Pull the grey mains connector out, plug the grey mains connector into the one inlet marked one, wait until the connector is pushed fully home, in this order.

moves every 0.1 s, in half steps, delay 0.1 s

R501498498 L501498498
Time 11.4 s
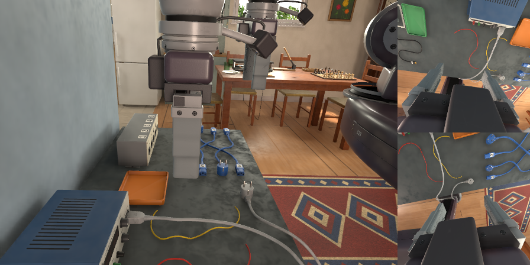C521 R532530396501600500498500600094e575423373 L499541327501600500499500600094e544440298

R500500497500500503500
R495506496504500505496
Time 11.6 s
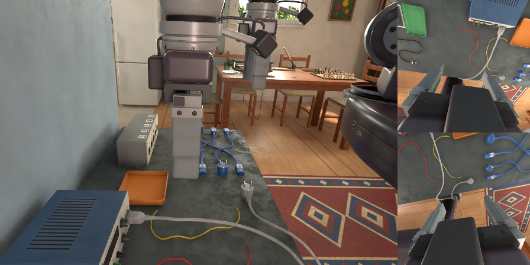C521 R532530396500600500498500600094e575423373 L499541327501600500499500600094e544441298

R486514492506500512500
R477522488509500519496
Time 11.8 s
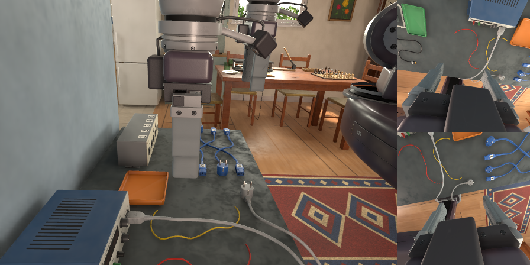C521 R531531395498600502498498600090e575423372 L499541327501600500499501600094e544441299

R469532485510500524500
R463538483510498530496
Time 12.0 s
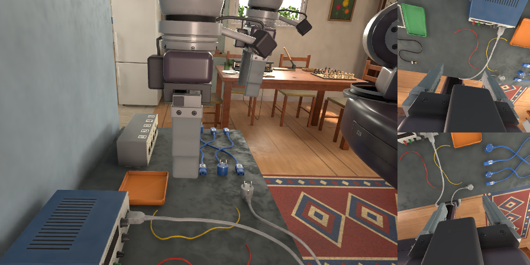C521 R528534394491599505498495600086e574424372 L499541327501600500499500600094e544441299

R457546481511498533500
R452550478510498534493
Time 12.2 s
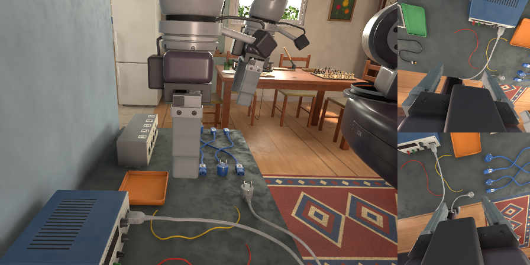C521 R524539392480598508498491600082e573425373 L499541327501600500499500600094e544441299

R444558472508498533500
R436566466504498532493
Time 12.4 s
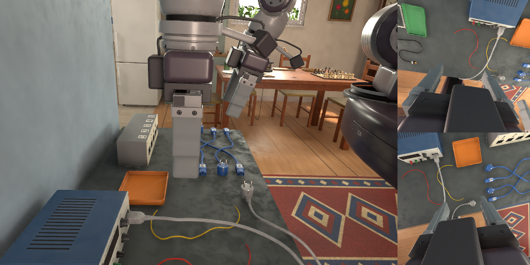C521 R519545390469594511499488599075e568427374 L499541327501600500499500600094e544441298

R432574458500498524500
R436578456495496514493
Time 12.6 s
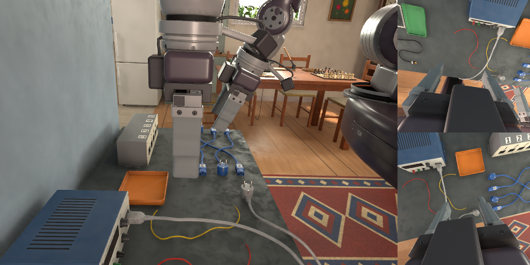C521 R512552387459591511499487599068e559432375 L499541327501600500499500600094e544441299

R437580457491496506500
R437580457489496505494
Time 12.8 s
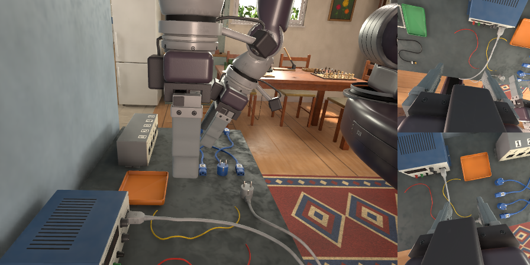C521 R505561383457590509499489599061e548439375 L499541327501600500499500600094e544441298

R438580460490496503500 L504498498
R438578460490496503495
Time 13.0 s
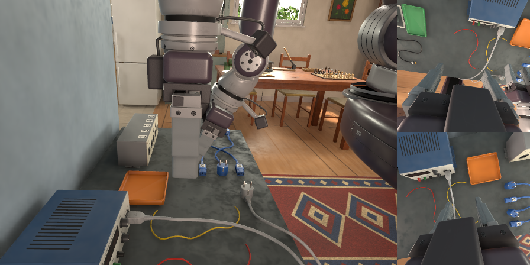C521 R498569378456590506498493600055e539447374 L499541327501600500499500600094e544440298

R444574462490496503500
R450566466492496504500
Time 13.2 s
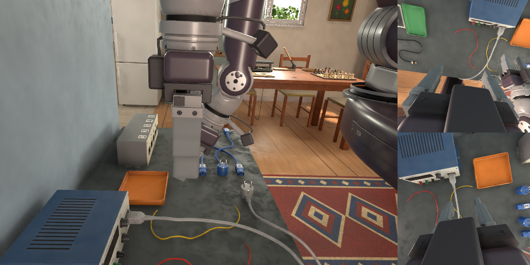C521 R491577374456590502497496600050e531455373 L499541327501600500499500600094e545440298

R463550473493498503500
R476530482
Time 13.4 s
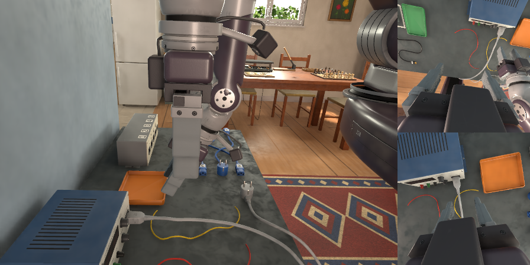C521 R486584371455589499496499600050e526463371 L499541327501600500499500600094e545440298

R488514489
R496504495499498502497
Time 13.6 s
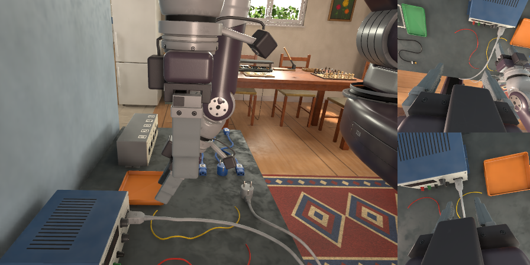C521 R484587370455589498496500600050e523467371 L499541327501600500499500600094e545440298

R501500498499498502497
hold
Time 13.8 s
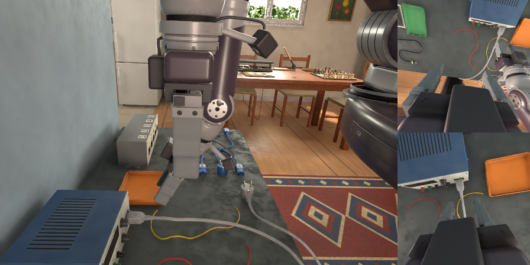C521 R484587369455589498495500600047e523468370 L499541327501600500499500600094e545440298

R501498498
hold
hold
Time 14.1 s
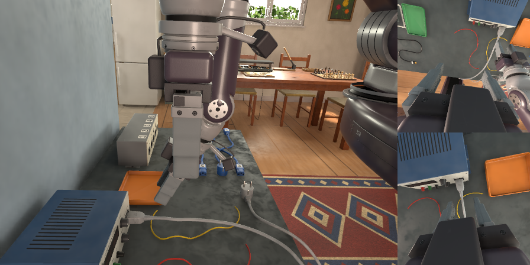C521 R484588369455589497495500600047e523468371 L499541327501600500499500600094e545440298

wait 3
R504496498
hold
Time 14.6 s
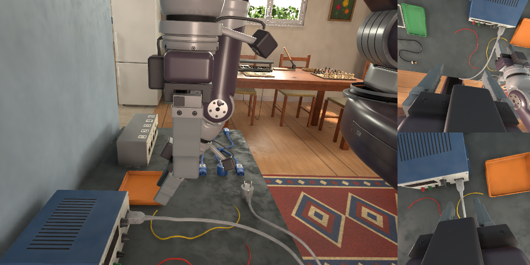C521 R484587369455589497495500600047e523468371 L499541327501600500499500600094e545440298

hold
R501500498
R492508497
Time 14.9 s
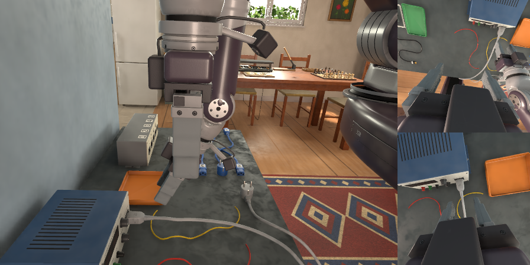C521 R484587369454589497495500600047e523467371 L499541327501600500499500600094e545440298

R484518495500502500497
R473530493
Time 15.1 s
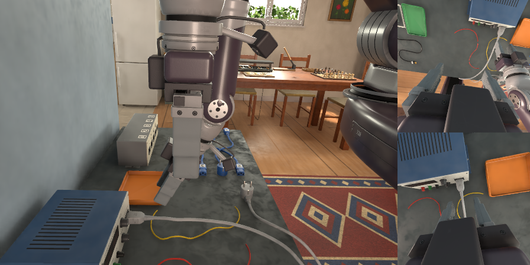C521 R483588369455589497495500600047e522468370 L499541327501600500499500600094e545440298

R467538491
R464542491502502501500
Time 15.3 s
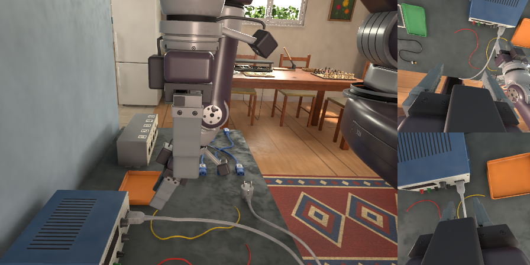C521 R481591368455589498496500600044e521472370 L499541327501600500499500600094e545440298

R466542493
R473534493
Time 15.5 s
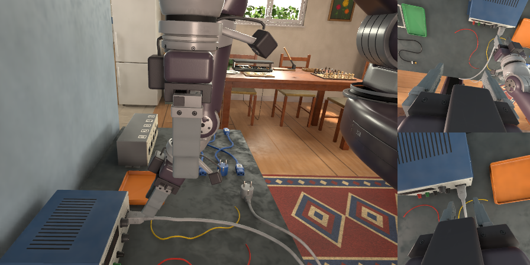C521 R477596367455589498496500600044e518477369 L499541327501600500499500600094e545440298

R479528495499500502497
R484522498499500502497
